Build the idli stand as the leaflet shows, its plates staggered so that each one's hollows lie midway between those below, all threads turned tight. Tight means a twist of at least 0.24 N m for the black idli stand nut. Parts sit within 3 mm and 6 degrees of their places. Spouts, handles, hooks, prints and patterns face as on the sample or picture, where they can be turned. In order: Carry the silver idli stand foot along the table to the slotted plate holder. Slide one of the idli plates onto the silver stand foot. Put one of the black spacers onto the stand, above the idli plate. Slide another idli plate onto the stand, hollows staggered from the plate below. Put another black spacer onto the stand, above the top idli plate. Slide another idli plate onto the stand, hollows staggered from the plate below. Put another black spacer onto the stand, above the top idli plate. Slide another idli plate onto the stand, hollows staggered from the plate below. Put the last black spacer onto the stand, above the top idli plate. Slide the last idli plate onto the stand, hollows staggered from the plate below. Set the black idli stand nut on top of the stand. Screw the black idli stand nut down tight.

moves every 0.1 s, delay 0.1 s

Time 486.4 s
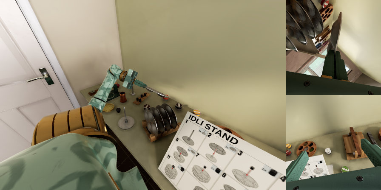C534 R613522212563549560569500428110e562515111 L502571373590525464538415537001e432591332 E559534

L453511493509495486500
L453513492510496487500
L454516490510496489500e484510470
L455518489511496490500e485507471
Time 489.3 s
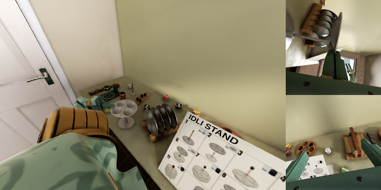C534 R613522212563549560569500428110e562515112 L455600362599500484500400500001e412598300 E559534

hold
L500502500501500500500
L500505500501500502500
L500510500501500504500
L500514499501500506500
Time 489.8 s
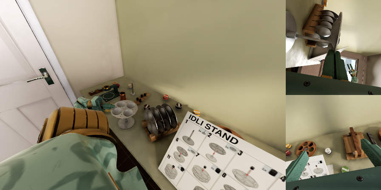C534 R613522212563549560569500428110e562515112 L455602362599503483503400499001e412597300 E559534

L500521500501499510500e499499498
L500529500501500513500e499499498
L501533500502500516500
L501531500502500517500
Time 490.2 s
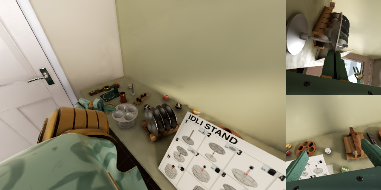C534 R613522212563549560569500428110e563515112 L455611363598513484512401498001e412597300 E559534

L502522500502501513500
L501517500502500510500
L501512500501500506500
L501507500501500503500
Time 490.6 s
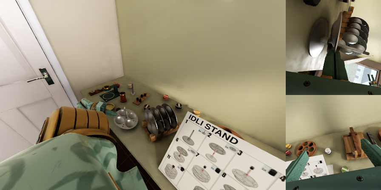C534 R613522212563549560569500428110e563515112 L455620362594530485529405495001e411597300 E559534

L500503500
L500501500
L500501500
L500501500500500501540
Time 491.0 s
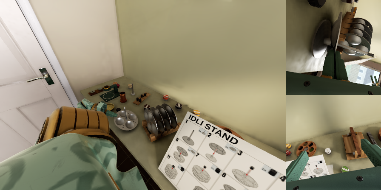C534 R613522212563549560569500428110e563515112 L455621362594531485531405494001e411597299 E559534

L500501500500500501540
L500500500500500500525
hold
hold
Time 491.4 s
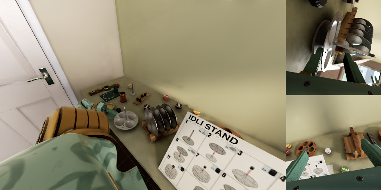C534 R613522212563549560569500428110e563515112 L455622362594532485531405494044e411597299 E559534

hold
L495497500
L488494501499500501500
L480486503
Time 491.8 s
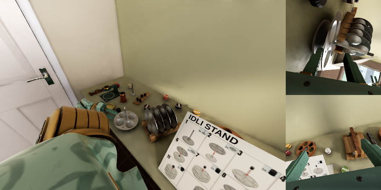C534 R613522212563549560569500428110e562515112 L454621362593532485531405494044e410596299 E559534

L476478505500500501497
L487468509503500504500e492487507
L502461515506500507500
L515463522508501511500
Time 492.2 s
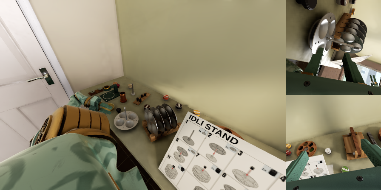C534 R613522212563549560569500428110e563515112 L447610366592537486536407492041e406590302 E559534

L523468528510501513500
L526472533512501513500
L526474535512502513500
L526477537512502512500e512482536
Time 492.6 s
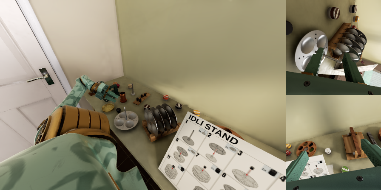C534 R613522212563549560569500428110e563515112 L457596379582556491553418477041e407584312 E559534

L526480539513502512500e515482535
L525484541515502511500
L525488542515502510500
L526492543515501509500
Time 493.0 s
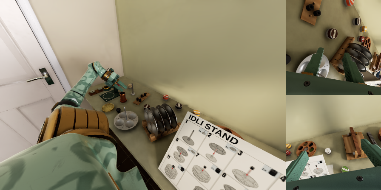C534 R613522212563549560569500428110e562515112 L468588397571571501565436459041e412575328 E559534

L526496543516501509500
L524501541517501508500
L524505539517501507500
L523510537518501506500
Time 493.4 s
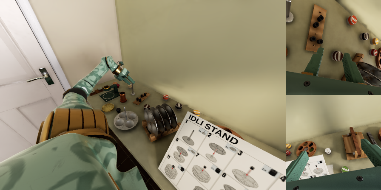C534 R613522212563549560569500428110e562515112 L480587415561577517571456444041e420565340 E559534

L522515534518501506500
L522521530518500505500
L521525526518499503500e511514502
L520529520518499502500
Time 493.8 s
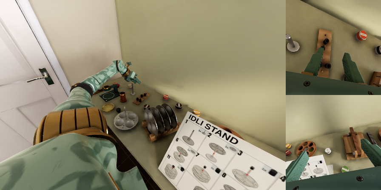C534 R613522212563549560569500428110e562515112 L490594429555575537573479435041e427561345 E559534

L519534514518499502500
L517536510516499501500
L515536507513499500500
L511529504508499500500
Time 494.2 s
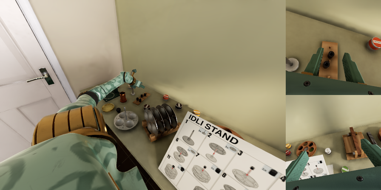C534 R613522212563549560569500428110e562515112 L498608435553565555574497432041e431572343 E559534

L506519503
L502509501
L501503500
hold
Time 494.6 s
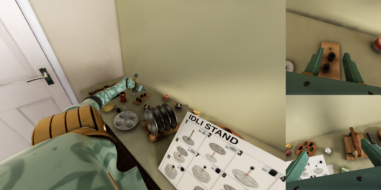C534 R613522212563549560569500428110e562515112 L501614436553562558574500433041e435578342 E559534

L500501499
L500501499500500500497
L501504501
L502508503
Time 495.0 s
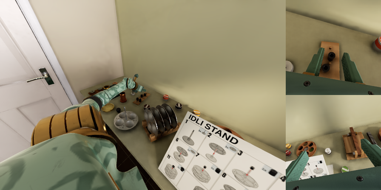C534 R613522212563549560569500428110e562515112 L501615436553562558574500433038e435578342 E559534

L505515506
L507521508500500500496
L507523507
L506522505
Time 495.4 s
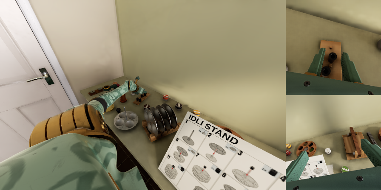C534 R613522212563549560569500428110e562515112 L503623439553562558574500432034e440581343 E559534

L503517503
L501511501
L500505500
L500502500
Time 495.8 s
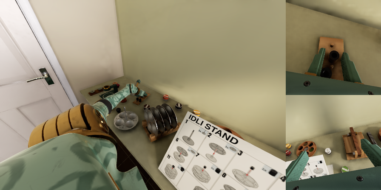C534 R613522212563549560569500428110e562515112 L505629441553562558574500433034e446584343 E559534

hold
hold
L500500499500500500466
hold
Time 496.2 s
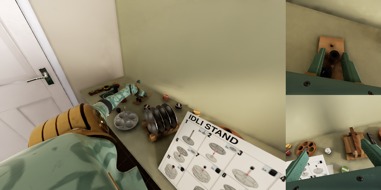C534 R613522212563549560569500428110e562515112 L505630441553562558574500433034e447585343 E559534

hold
hold
L499499500
L499493500
L500486500
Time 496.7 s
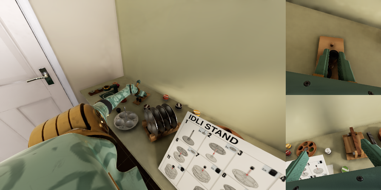C534 R613522212563549560569500428110e562515112 L505630440553562558574500433019e447585343 E559534

L499474497e489492501
L497465492499502500500e481488500
L492469476497508500500
L489478460495513499500
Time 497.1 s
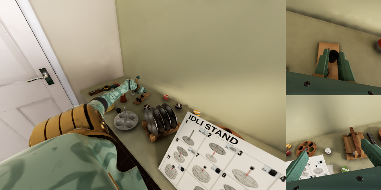C534 R613522212563549560569500428110e562515112 L504618438554562556572500431019e441581343 E559534

L487482452495514499500
L485482451496514500500
L483482452497513500500
L481482453498512499500
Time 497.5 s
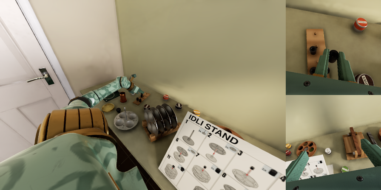C534 R613522212563549560569500428110e563515112 L498611420563565542559495420019e423576337 E559534

L480482454499512499500
L480481454500511499500
L480481454500510499500
L480482454500511499500
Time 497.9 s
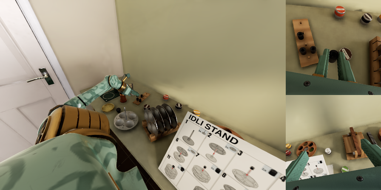C534 R613522212563549560569500428110e563515112 L488601397570565530543494410019e411577324 E559534

L480482454501511499500
L479482454502510499500
L479482455502509499500
L480483456503509499500
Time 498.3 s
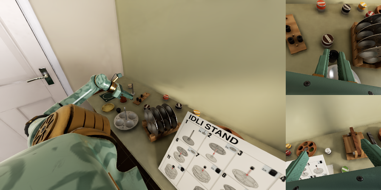C534 R613522212563549560569500428110e563515112 L479593377574564521530496405019e402578309 E559534

L481488459503508499500e490503465
L484495465502507499500
L490504480501505500500
L496510493
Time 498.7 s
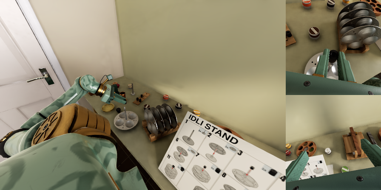C534 R613522212563549560569500428110e563515112 L473589362577562516520500402019e397579294 E559534

L499508499
L500503500
hold
hold
hold
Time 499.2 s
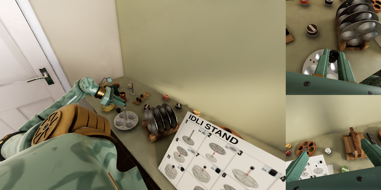C534 R613522212563549560569500428110e562515112 L472592360577562514518500402019e396579292 E559534

L499501501
L499504501
L499505500
L499505500
L499505500
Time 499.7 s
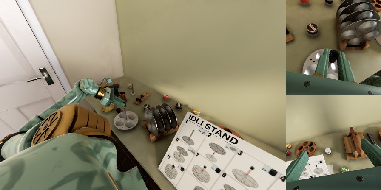C534 R613522212563549560569500428110e562515112 L471593360577562514518500402019e396580291 E559534

L499505500
L500505500
L500504500
L500503500
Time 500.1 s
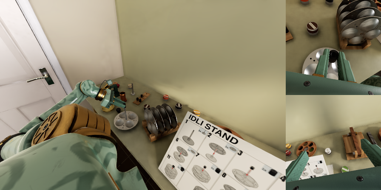C534 R613522212563549560569500428110e562515112 L471596360577562514518500402019e397580291 E559534

hold
hold
L500504500
L500510500
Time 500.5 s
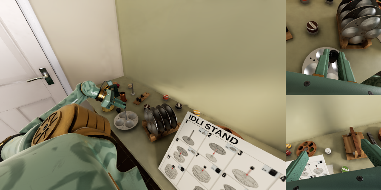C534 R613522212563549560569500428110e562515112 L471597360577562514518500402019e397581291 E559534

L500518500
L499527500
L499533500
L499536500
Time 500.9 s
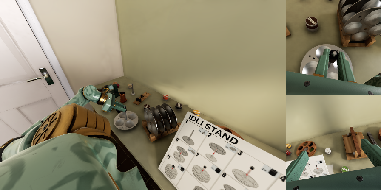C534 R613522212563549560569500428110e562515112 L471603360577562514518500402018e398583289 E559534

L500534500
L500530500
L499521500e506509497
L499513500
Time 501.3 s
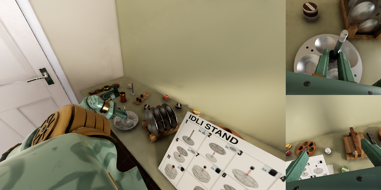C534 R613522212563549560569500428110e562515112 L472620360577562514518500402018e400588286 E559534

L499506500
L500503500
hold
L500501500500500500516
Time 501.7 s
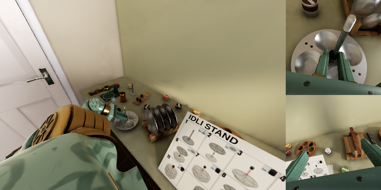C534 R613522212563549560569500428110e563515112 L471623360577562514518500402018e401589286 E559534

hold
hold
hold
hold
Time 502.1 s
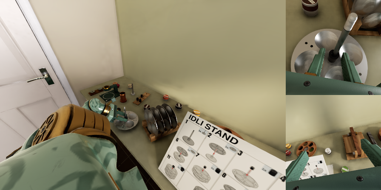C534 R613522212563549560569500428110e563515112 L472624360577562514518500402034e402590286 E559534

hold
L495495499
L488488498499500501503
L480479495
L472471493499499501492
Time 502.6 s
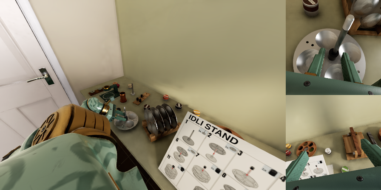C534 R613522212563549560569500428110e562515112 L469621360577563514518500402034e400588285 E559534

L465467491495495502500
L462466490492492503488e489480485
L465469489489490505500e494488488
L470473489487489506500e497494493
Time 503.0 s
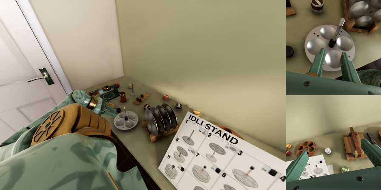C534 R613522212563549560569500428110e563515112 L454607356573566515525494403022e395579279 E559534

L477476490486488506500e499497500
L484479492486488505500e499498503
L492482493486489505500e498496508
L498484495486489506500e499498514
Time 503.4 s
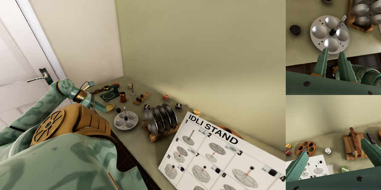C534 R613522212563549560569500428110e563515112 L444596352565575513543478412022e394577278 E559534

L505486497486489506500
L511489498486489506500
L516492498486489506500
L520493500486489506500e503497530
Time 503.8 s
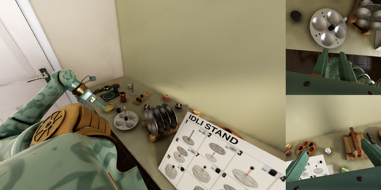C534 R613522212563549560569500428110e563515112 L445590350555583506560466427022e393574285 E559534

L525495502486490506500e508503537
L529496503486490506500
L533498503486489506500
L535499504486489506500
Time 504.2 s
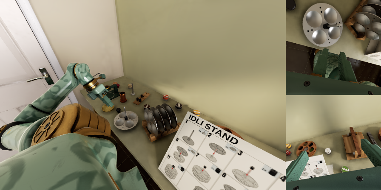C534 R613522212563549560569500428110e562515111 L456588351547588496574459447022e395572300 E559534

L537500505486490506500
L540501506486490505500
L541502508486490505500
L542502508486490506500
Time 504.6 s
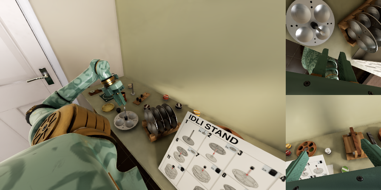C534 R613522212563549560569500428110e562515112 L473588353539590483585457469022e403570319 E559534

L543502509486490506500
L543503510486490506500
L543503511486490506500
L543503511486490506500
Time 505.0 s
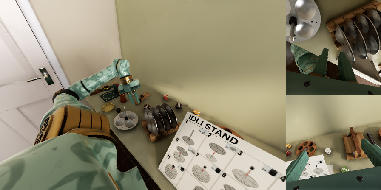C534 R613522212563549560569500428110e562515112 L491590357533589469592463491022e416563337 E559534

L541503512486490506500
L539503513486490506500
L537502514486490506500
L535502515487489506500
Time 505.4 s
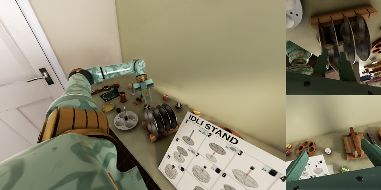C534 R613522212563549560569500428110e562515112 L509591362528584454596474512022e432542350 E559534

L533501516487489506500
L530501515486490506500
L526502513487491506500
L521503510489492505500
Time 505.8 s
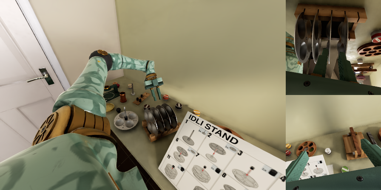C534 R613522212563549560569500428110e562515112 L523592369527576441595490531022e457528355 E559534

L515506502493495503500
L508509495497498501500
L503506495
hold
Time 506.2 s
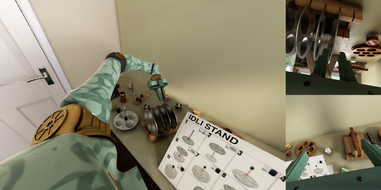C534 R613522212563549560569500428110e562515112 L530594370527571435592500539022e469531356 E559534

hold
hold
L500502498
L500506496499499499496
L502510493
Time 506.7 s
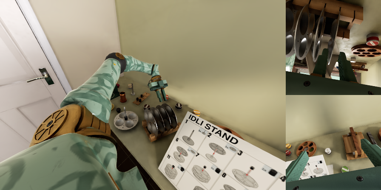C534 R613522212563549560569500428110e562515112 L530595369528571435592500539022e469531356 E559534

L503511490
L503509491
L502506494
L501504497
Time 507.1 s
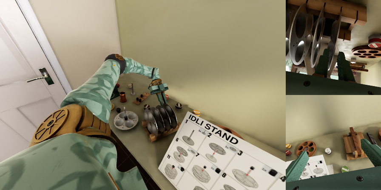C534 R613522212563549560569500428110e562515112 L532600366529570435592499540018e468533356 E559534

L500502498e502496499
hold
hold
hold
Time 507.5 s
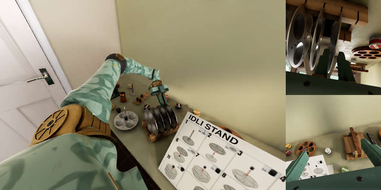C534 R613522212563549560569500428110e562515112 L532601365529570435592499540018e468532356 E559534

L500499500500500500482
hold
hold
hold
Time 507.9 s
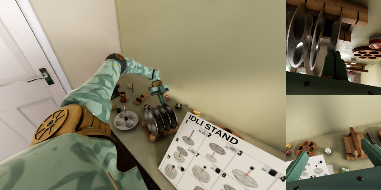C534 R613522212563549560569500428110e563515112 L532601365529570435592499540001e468532356 E559534

hold
Le497505501
hold
L499497500e495505501
L499491500e495499500
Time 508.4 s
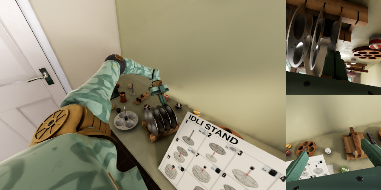C534 R613522212563549560569500428110e562515111 L532601365529570435592500540001e468533356 E559534

L499483500
L500471499
L499465500502499498500
L496467502505497493500
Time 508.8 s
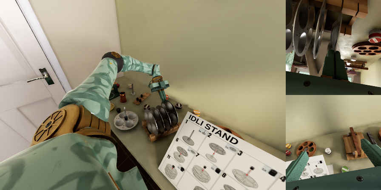C534 R613522212563549560569500428110e562515111 L532592365529570435592499540001e465530356 E559534

L493475503507495490500
L491483504508493488500
L491488504509493487500
L490490503510493487500
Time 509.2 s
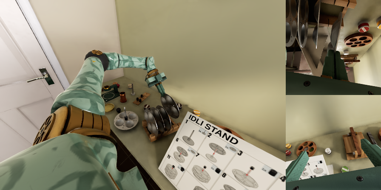C534 R613522212563549560569500428110e563515112 L529582367545572447586480547001e450529354 E559534

L488491503509492487500
L487492503508492487500
L486493502509492487500
L484494501509492488500e472554479
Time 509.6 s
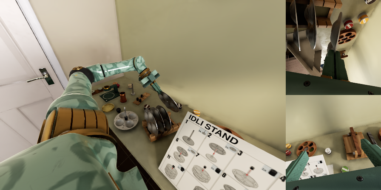C534 R613522212563549560569500428110e563515112 L525579368565567464574456551001e431544349 E559534

L482495501509492488500e475547475
L480496501509491488500
L478497501510491488500
L477498500510491488500
